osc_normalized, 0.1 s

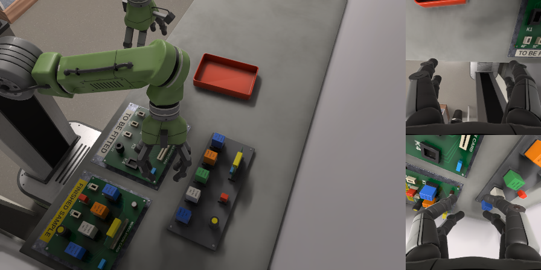R 638 -138 111, 14 -41 -90, 90 43 -5, 47, tips 18 -37 147, 18 27 147, -18 27 147, -18 -27 147. L 423 181 123, 0 0 -100, 0 -100 0, 126, tips 18 74 147, 18 -74 147, -18 -74 147, -18 74 147. Base. Camera 803 -375 766, -16 47 -87, 92 39 4

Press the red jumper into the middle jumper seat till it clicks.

[0.041, 0.014, 0.000, -0.011, -0.024, -0.048, 0.45, 0.000, 0.000, 0.000, 0.000, -0.008, 0.000, 0.000, -0.008, 0.000, 0.000, 0.008, 0.000, -0.001, 0.001, 0.008, 0.000, 0.000, 0.000, -1.00, 0.000, 0.000, 0.000, 0.000, 0.000, 0.000, 0.000, 0.000, 0.000, 0.000, 0.000, 0.000, 0.000, 0.000, 0.000]
